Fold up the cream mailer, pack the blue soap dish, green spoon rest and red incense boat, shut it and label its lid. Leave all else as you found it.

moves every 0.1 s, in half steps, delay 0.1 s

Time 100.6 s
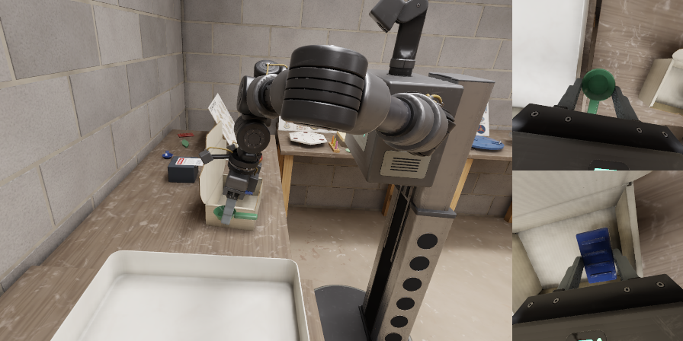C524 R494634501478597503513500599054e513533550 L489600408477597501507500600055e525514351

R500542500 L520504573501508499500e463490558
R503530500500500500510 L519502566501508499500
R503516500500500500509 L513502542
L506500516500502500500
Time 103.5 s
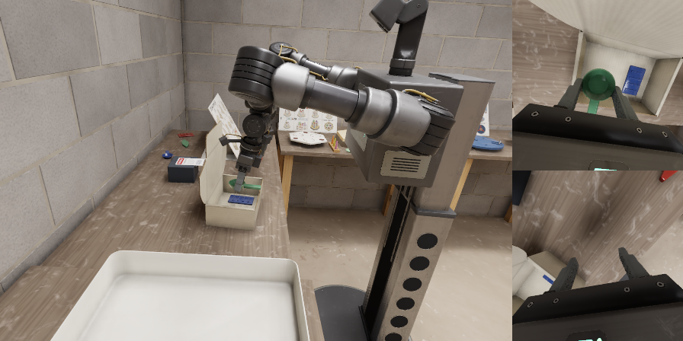C524 R506616549484598515569500572074e529517588 L493612469478597503513500599055e502518413

R509512635501550501500e565516584 L501500501
R510512636501550499500e567516577
R510510631501548499500e567522571
R512512632500550500500
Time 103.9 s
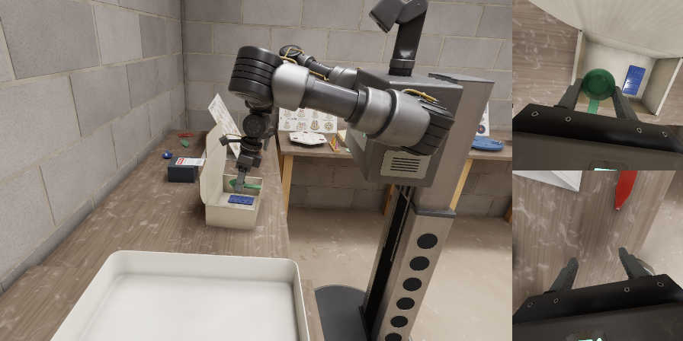C524 R508619577490598520590500543074e542520606 L493612469478597503513500599055e502518413

R512512632501550501500
R511512628503548500500
R509510605503538500500
R506506573500528500500
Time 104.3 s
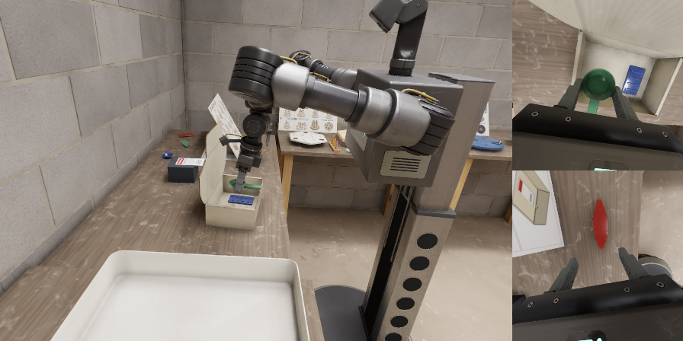C524 R510621604498597522600500510074e555525618 L493612469478597503513500599055e502518413

R502502538500514500500
R499500514501506501500
hold
hold
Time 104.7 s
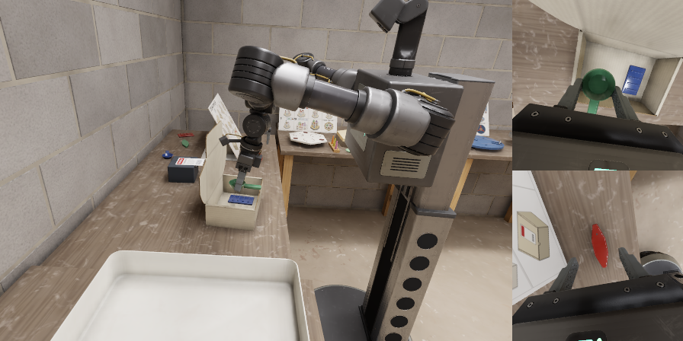C524 R511622614501598522600500496074e559527620 L493612469478597503513500599055e502518413

hold
hold
R504542504 L480540505
R507582507500498500500 L463582509
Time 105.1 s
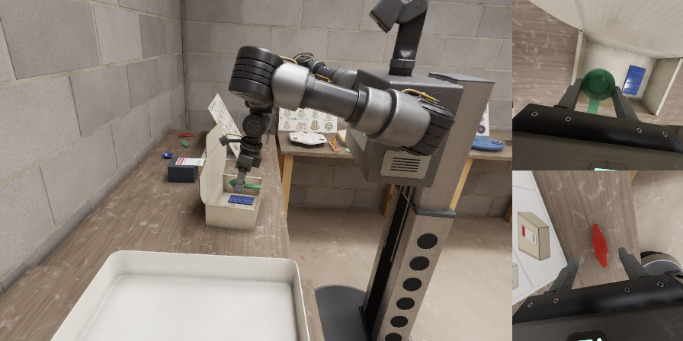C524 R511623614500597523600501496074e559527620 L493612469477597503513500599055e502518413

R507596507 L467610508
R500578506500498500500e492556500 L483608505
R501554501e499548501 L499592499
R504534499e501536501 L503570497e500540506
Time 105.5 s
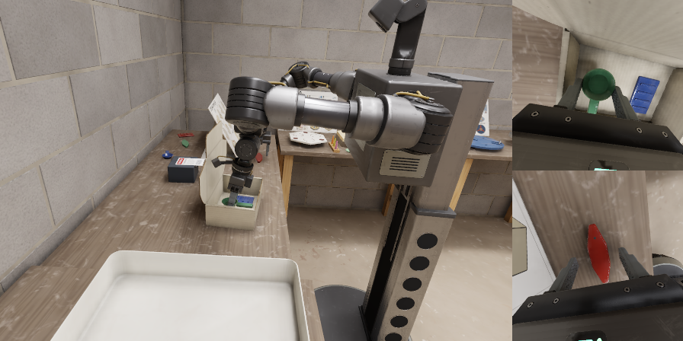C524 R512641615501597523600500498074e557537620 L487633471478598502513500599055e500533416

R503514497 L504548499e500534506
R500504500 L500532500
L500520500
hold
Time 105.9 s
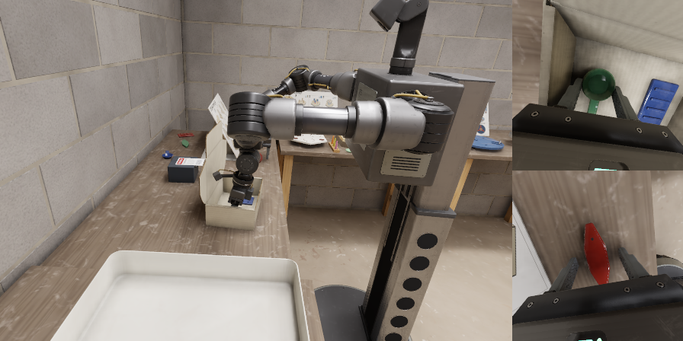C524 R512644615500597523600500498074e557541620 L487643471478597503513500599055e500541417

hold
R501498499500500500460 L501498499500500500510
R500500500500500500460 L501498499500500500509
R500500500500500500460
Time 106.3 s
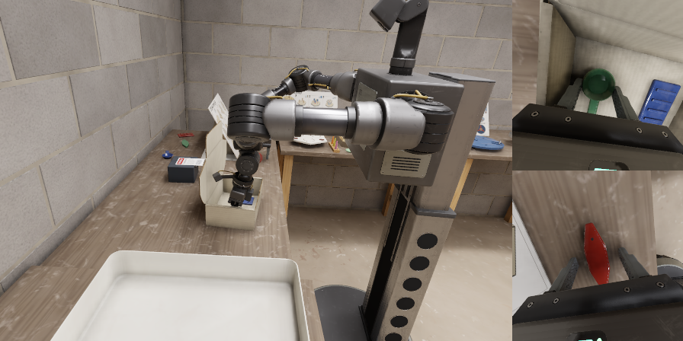C524 R512644615500597523600500498068e557541620 L487643471478597503513500599063e500542418

R500500500500500500462
hold
L500500500
hold
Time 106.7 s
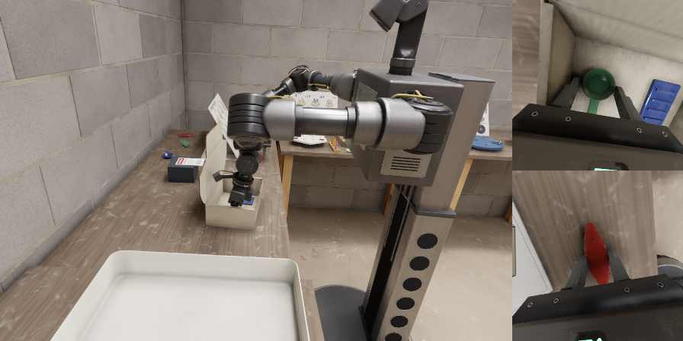C524 R512644615500597523600500498037e557541620 L488643471478597503513500599064e500542417

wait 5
L500502500
hold
hold
hold
R498450486500496500500 L501450499
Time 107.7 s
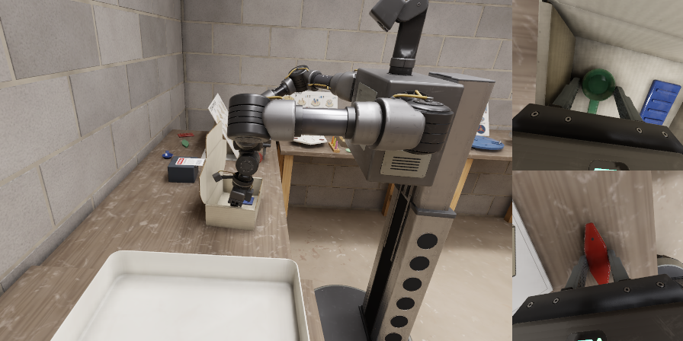C524 R512644615501597523600500498037e557541620 L487643471478597503513500599064e500542418

R496406466500488500500 L503400497
R492402429500476500500 L514372498
R492430396500468500500 L530378494500504500500
R485452376501462499500e444456456 L533384489500516500500e514406474
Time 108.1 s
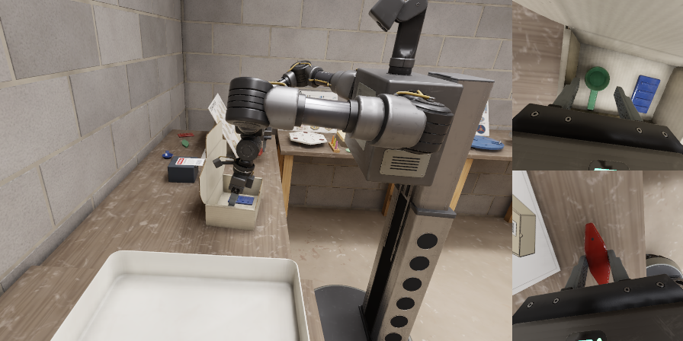C524 R511630608498597522600500506037e558535620 L489627471477597503513500599064e500531415

R482460373500458497500e433450444 L526390482499534499500
R484460372500458497500e432452437 L505396476499554499500
R485458370500460500500e434446430 L484400474499570499476
R487460369500458500500e433446420 L472400472499580499500
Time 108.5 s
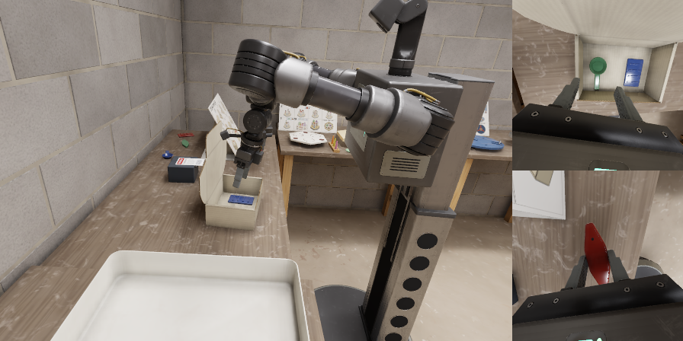C524 R508621583493597522594500533037e545526610 L493605468478597508534500594064e504513407

R487464372500458500500e438454416 L469404472499582499500
R485470370499458499500e442468415 L467408473500582497500
R485476370499458499500e444476408 L465414470499582499500
R484482369500458500500e446482401 L454434461500582500500
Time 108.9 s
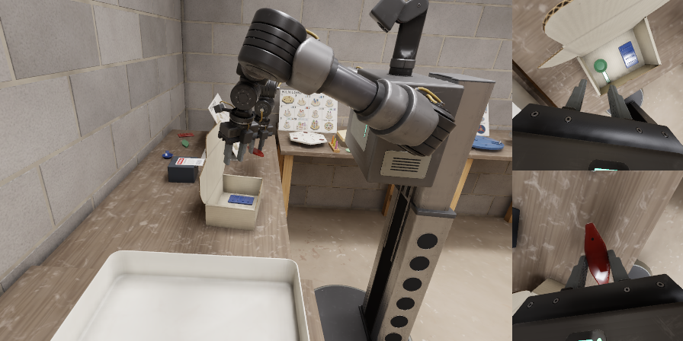C524 R505614557487597519581500559037e532517593 L487585462487598517579500561040e510502392

R485488368499458501500e451488398 L446462452500580500500
R486494365499458501500e456494394 L438490443499572499500
R484498366500458500500e461498395 L439512445500562500500
R485500368499456499500e469502394 L453518457500544500500
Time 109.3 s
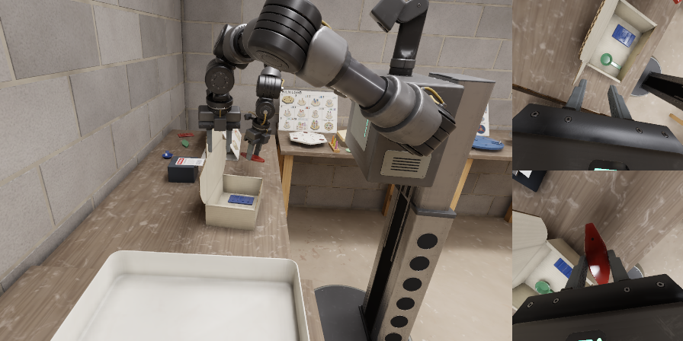C524 R502611530482597514559500580037e522514572 L477576453498598521599500510040e513497387

R487500369499456499500 L469514472499528501500
R488498371499458501500 L486506488
R489498375499460501500 L497504497499504501500
R490498393499466501500
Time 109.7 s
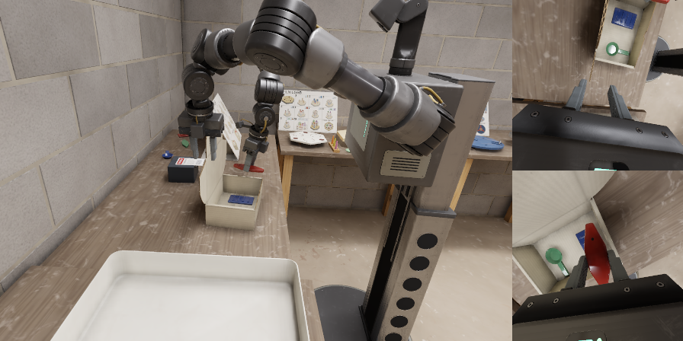C524 R499612503479598508532499595037e516515550 L469579446503598521599500487040e512499388

R493500420499474501500
R495500456499486501500 L500500500
R499500484
hold
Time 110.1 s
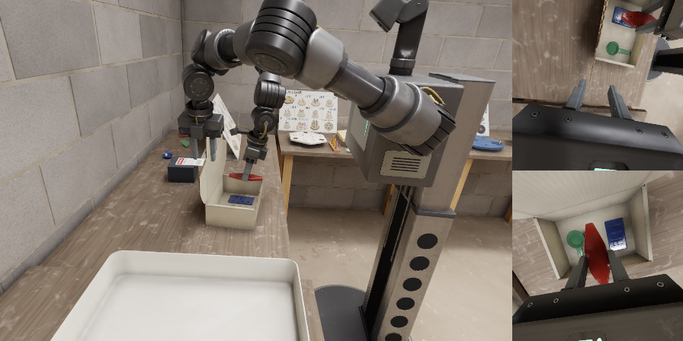C524 R498612485478597503514500599037e515516537 L469579446503598521599500487040e512499388

R501498501500500500500
R500498500
hold
hold
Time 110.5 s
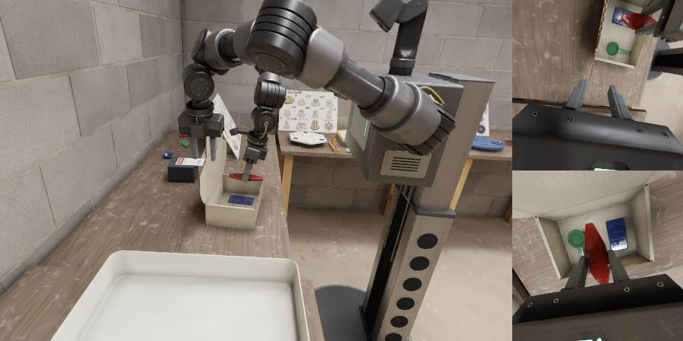C524 R498612485477597503513500599037e515516537 L469579446503598520599500487040e512499388

hold
R479540503500498500500e495526494
R460582504e488560492
R467610503e485584489
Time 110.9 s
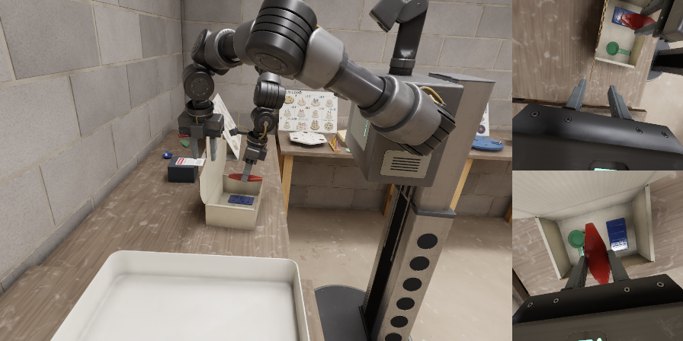C524 R496614485477597503513500599037e515518536 L469579446503598521599500487040e512499388

R486608499e489580488 L497500500
R499592501
R501568501
R501546501
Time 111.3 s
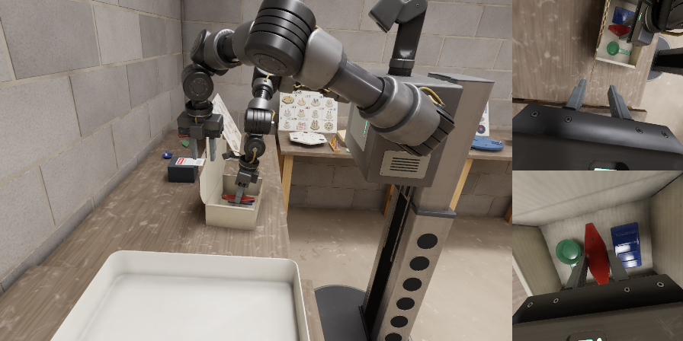C524 R492635485478598503512500599037e513534534 L469579446503598521599500487040e512499388

R503534500500500500510
R500518500500500500509
hold
hold
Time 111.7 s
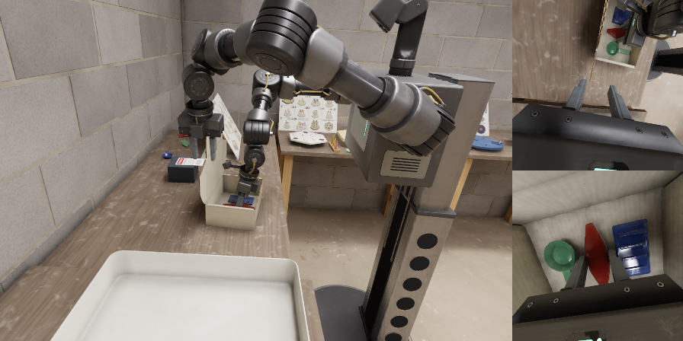C524 R492643486478597503513500599045e512540533 L469579446503598521599500487040e512499388

hold
hold
R500500500
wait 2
R500446500 L493518507
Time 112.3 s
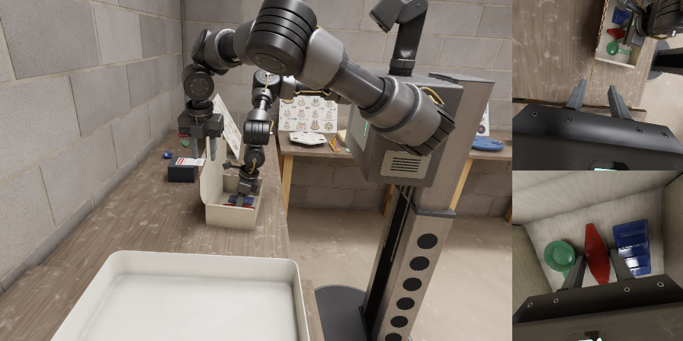C524 R492643485478597503513500599046e512540533 L469579446503598521599500487040e512499388

R504394499 L485536513
R517368498e509396513 L482542516
R533376500500496500500e515398513 L484534515
R530386519500476500500 L492520510
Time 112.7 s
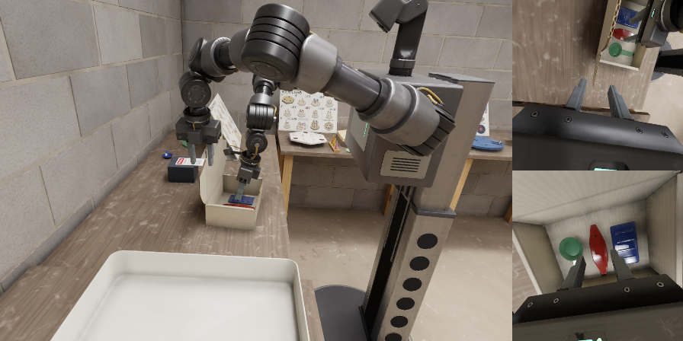C524 R493626485477597503512500599046e513527535 L467585448503598520599500487040e510502391

R516398545501452499494 L497508506
R491414570500430497500
R470430581500418497500
R460438587500414497500
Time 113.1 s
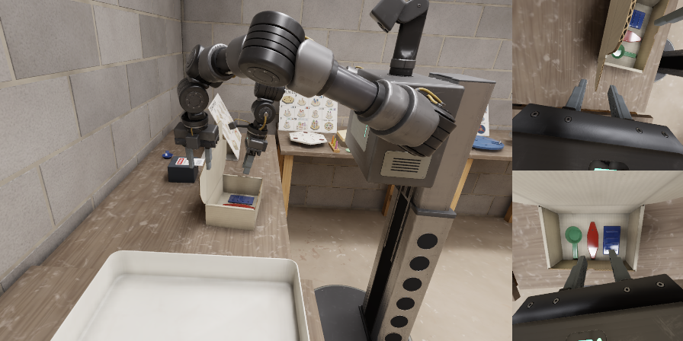C524 R497605493478597497483500598040e518510549 L466587449503598521599500487040e509504393

R457438587501414499500
R462438586500414500500e546466593
R463438585500414500500e546464572
R462438586500414500500
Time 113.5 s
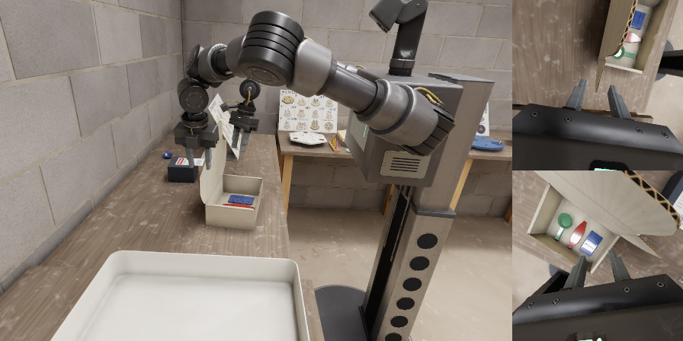C524 R488593510484598485430500571040e526503572 L465588449503598521599500487040e509504393

R463444582501420499500
R466464561501438499500
R470490535500456500500
R470520511500476500500
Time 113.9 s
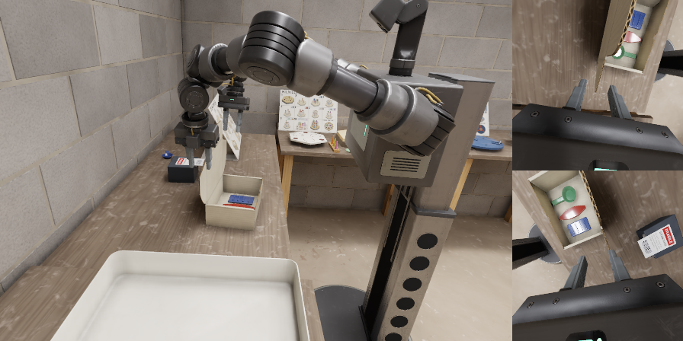C524 R481582527495598479403500524040e532497579 L465587449503598520599500487040e509504393

R469538498501488501500
R479532495
R492514497
R500502500500500500500
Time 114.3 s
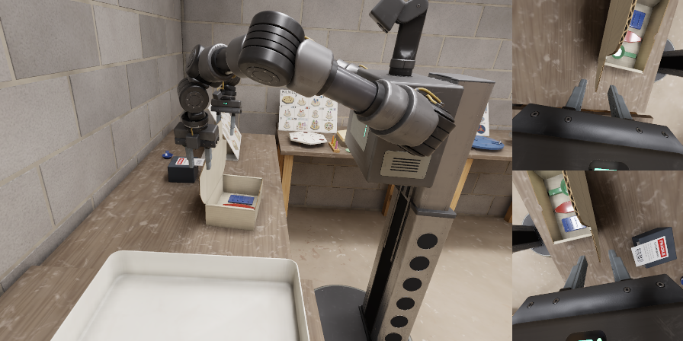C524 R475587528497598479401500512040e529501576 L465588449503598521599500487040e509504393

hold
R501498499
hold
R499500499
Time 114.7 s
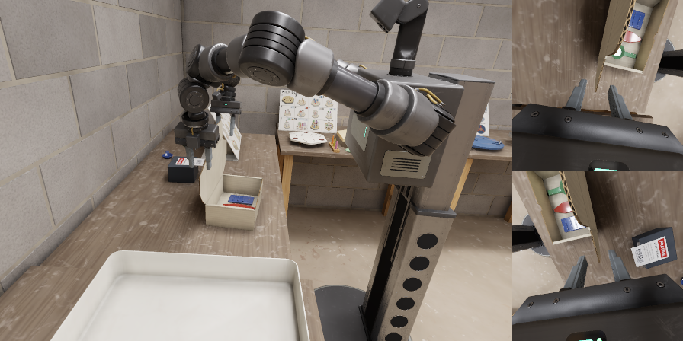C524 R475587528497598479401500512040e529501576 L466587449503598521599500487040e509504393

hold
hold
R503526500 L500526500
R503550500 L500550500
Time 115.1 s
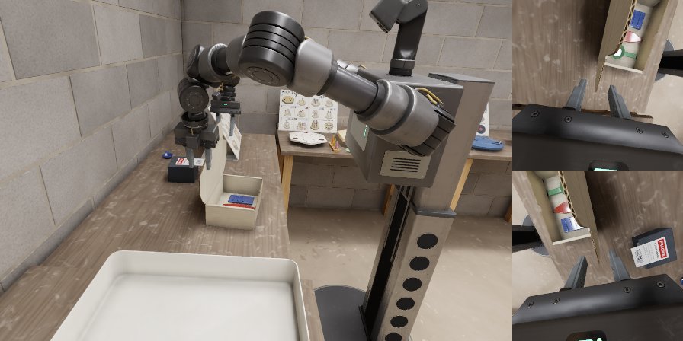C524 R475587527497598479401500512040e528501576 L465588449503598521599500487040e509504393

R501556501 L499558499
R497542500 L497542500
R501522499 L500522500
R503506500
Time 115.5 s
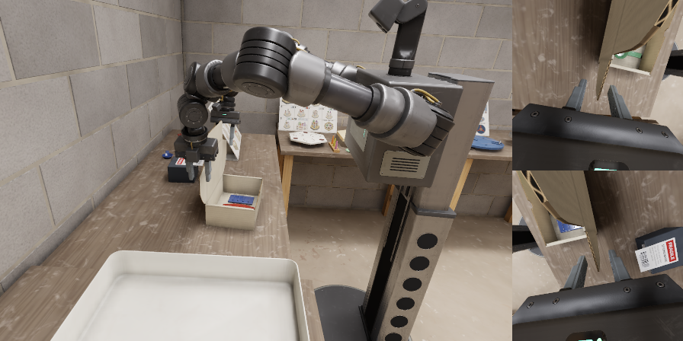C524 R475598527498598479401500512040e526507576 L465598449503598520599500487040e506510392

hold
R501500501500502500460 L500498500500500500460
L500500500
hold
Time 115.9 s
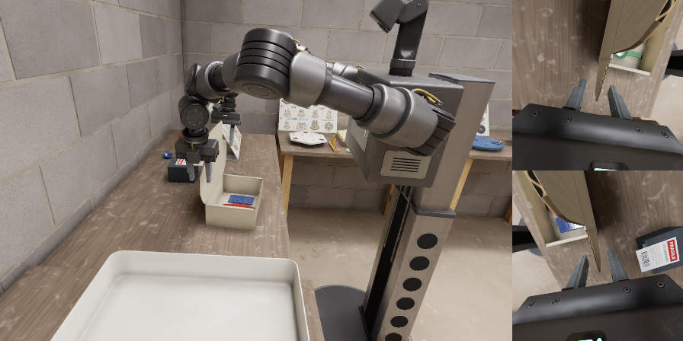C524 R476598528497598479401500513028e526508577 L465598449503598521599500487040e506511392

hold
hold
hold
hold
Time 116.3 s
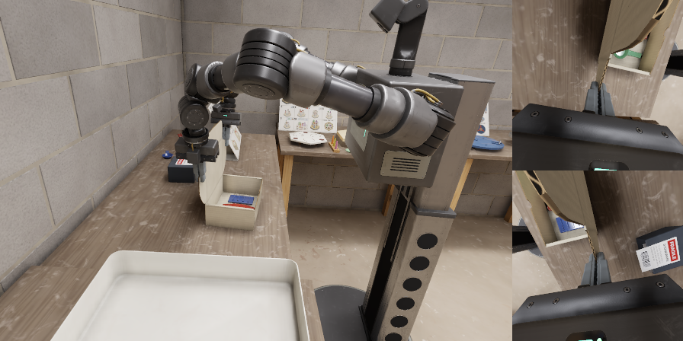C524 R476598528497598479401500513002e526508577 L465598449503598520599500487002e506511392

hold
R507498496500518500500 L507500499501480501500
R516498494500540500500 L516500499501460501500
R525498491501560501500 L525500501500440500500
R528500486500572500500e508500517 L529500506500428500500
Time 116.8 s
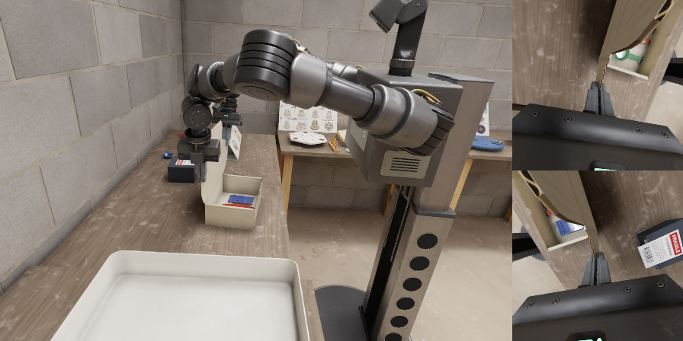C524 R477598527495598480404500526002e527508579 L467598449500598521600500500002e507511389

R529500482500580500500e504496504 L532500512500418500500
R528498475500584500500 L533500516501414499500
R524498470499588499500 L531500523501412499500e496498520
R520500468500588497500 L528500526501412499500
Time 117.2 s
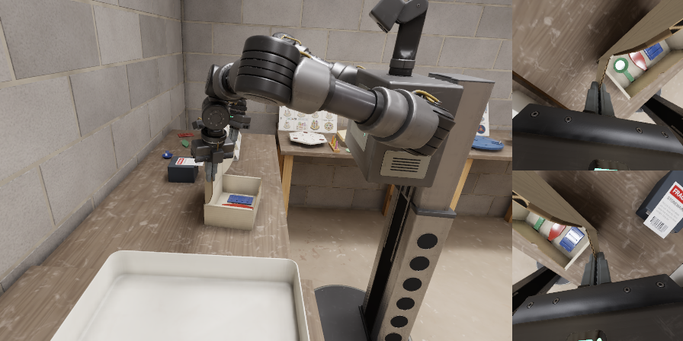C524 R483598524484598486431499573002e528508580 L473598451488598518585500553002e507513386

R514500465499588499500 L524500530499412499500
R510500464499588499500 L520500534499412499500
R505500463500584500500 L512500535500416500500e495478575
R499500466500580500500e480492427 L508500533500420500500e503464578
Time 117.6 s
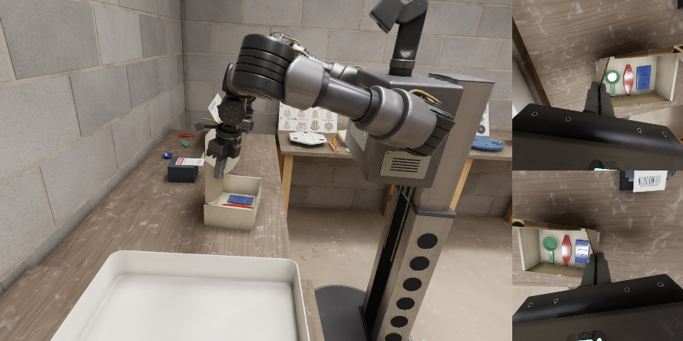C524 R486598517479598497487500599002e523508571 L478598457480598508537500593002e505512395

R496498469500576500500e487480423 L503500530500424500500e506466578
R493498474500566500528e492484432 L502500526500436500500e503486562
R494500484500542500500e495492459 L499500511500470500500
R497492494500516500538 L500500494500510500500
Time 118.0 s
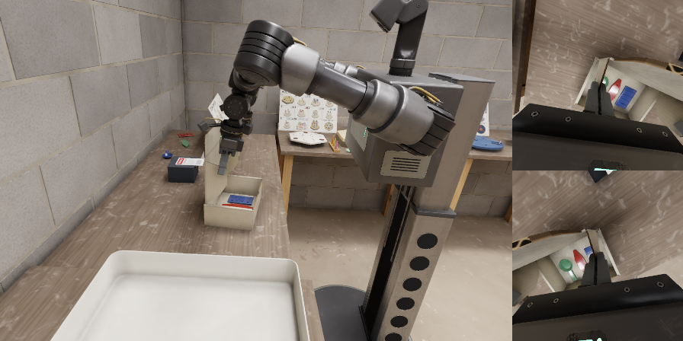C524 R485598511481598508540500592002e520505556 L479598463479598497486500599002e506507410

R500448500499498499500 L500500479500550500500
R504400502497498497500e538422506 L499500469501574501500
R503382500492522491500e544412498 L495500464501586501500
R502394496487550485500e539426486 L492500464500586500500
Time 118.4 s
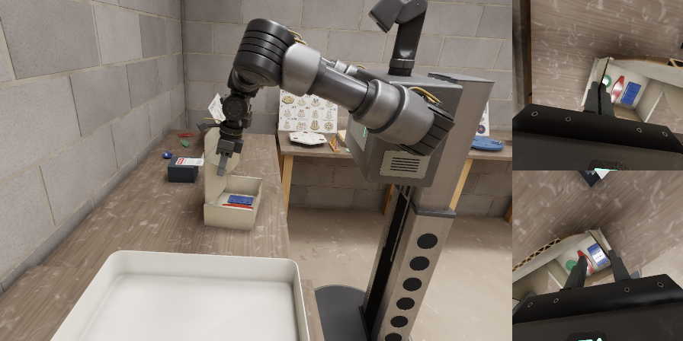C524 R485588511482598509545500589040e523498555 L478598460480598503512500599002e506506403

R497406494484566482500e529448482 L486500470500580500500
R493416493484570482500e525458474 L481500476500572500500
R483438481488572487500e510478461 L481500482500562500500
R471464465493572493500e499494442 L485500487501550501500
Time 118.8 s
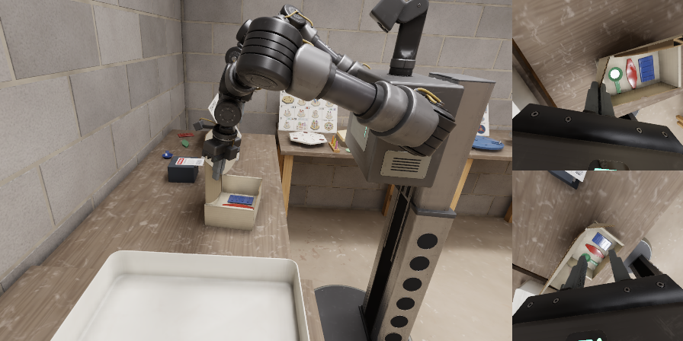C524 R484568509496600503578501563040e530486552 L476598453485598513564500577002e508507391

R460486453496574496500e488508427 L492500491501530501500
R454496450499572499500e486518421 L496500496
R458498457500564500500e488518424
R466502466501552501500e493518436
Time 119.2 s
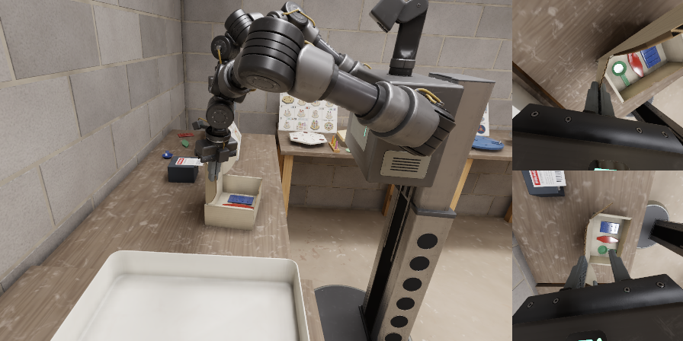C524 R477563501501600500599500516040e529486538 L474598451488598517581500559002e508507389

R479510476501534501500
R488520487500520500500
R493516495
hold
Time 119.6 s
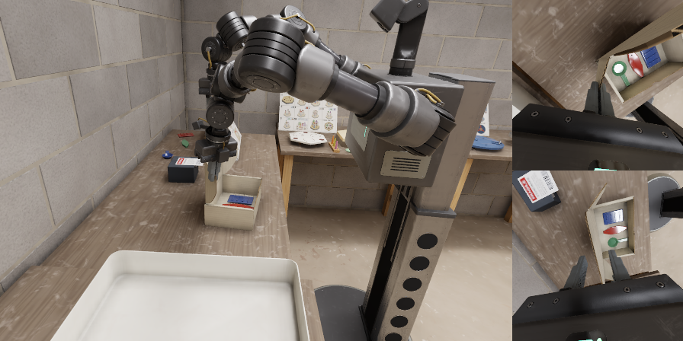C524 R472565495501600500599500488040e527490528 L474598451488598517580500560002e508507388

hold
R501500499500502500500
hold
R500500500500500500500
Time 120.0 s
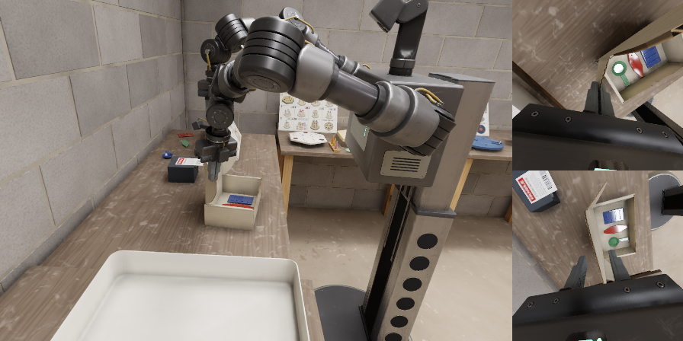C524 R472565495500600500599500487040e527491528 L474598451488598517580500560002e508507388

hold
hold
R499526501
R497550500
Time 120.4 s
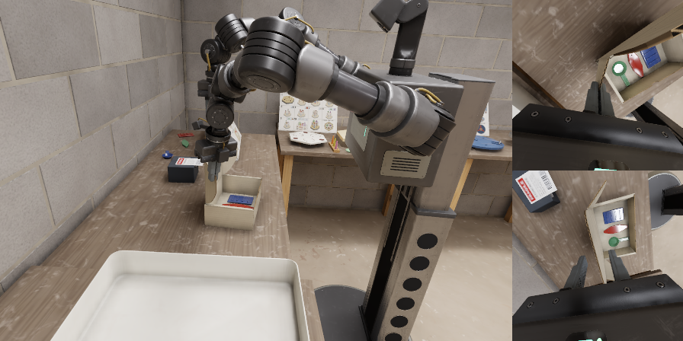C524 R472566495500600500599500487040e527491528 L474598451488598517580500560002e508507388

R496556501500498500500
R497542500
R499522499
hold
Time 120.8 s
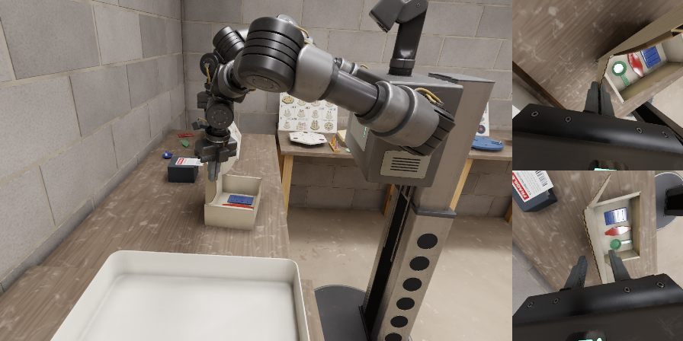C524 R471576495500600500599500488040e523496530 L474598451488598517580499560002e508507388

R500500500
R500500500500500500460
hold
hold
hold
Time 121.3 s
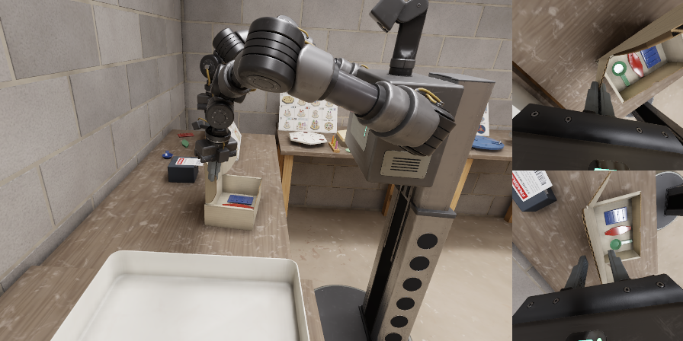C524 R471576495500600500599500488031e523497530 L474598451488598517580500560002e508507388

hold
hold
hold
hold
R507500502503500519500
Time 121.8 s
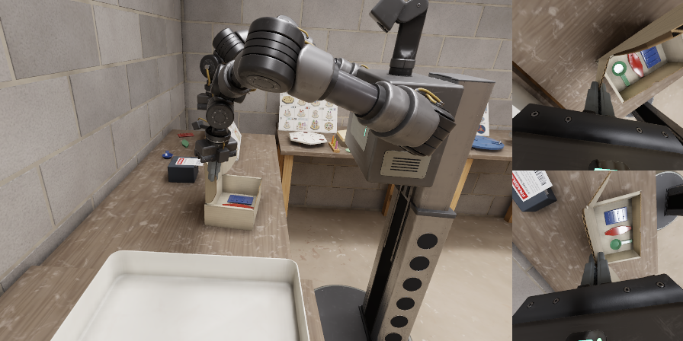C524 R471576495500600500599500488002e523497530 L474598451488598517580500560002e508507388

R514502501506500540500
R520504501508500560500e516466569
R523508501509500567500e519468539
R523512498509500573500e514476501
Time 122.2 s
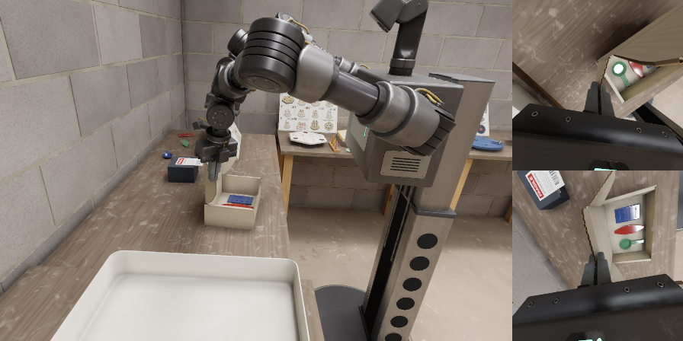C524 R473576495475597504596525488002e525493541 L474598452487598518580500560002e509507388

R523516498510500574500e508488455
R520518498510500574500e505498404 L500500497499500499500
R517520498511500569513e516504351
R517522498506500543500e516510372
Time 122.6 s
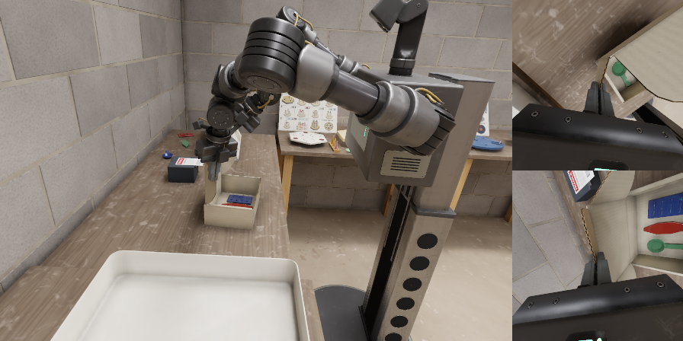C524 R477579494430571509570571491002e527489533 L474598452487598518580500559002e509507388

R517526498502500514530e509514430
R521536500500500492500
R524544503500500482524
R523546501498500474500
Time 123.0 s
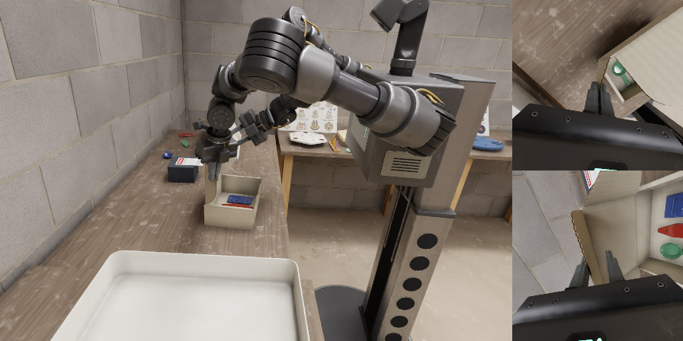C524 R481584493418557509557582493033e529492516 L474598451487598518580500559002e509507388

R517548501497500470508
R508546500498502464500
R504542502496502460500 L500500503
R504536502495500453500
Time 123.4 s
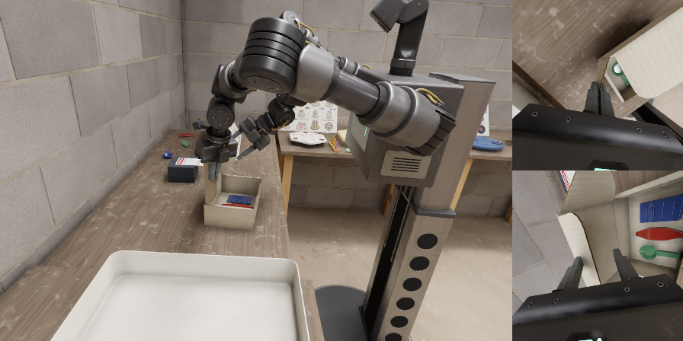C524 R485592493430571508570571492055e525494524 L474598451487598517580500560002e508507388

R506532500493500450500
R499522501494500449500e489516559
R491514502495500453500e492514542
R491506502496500466500e494510527
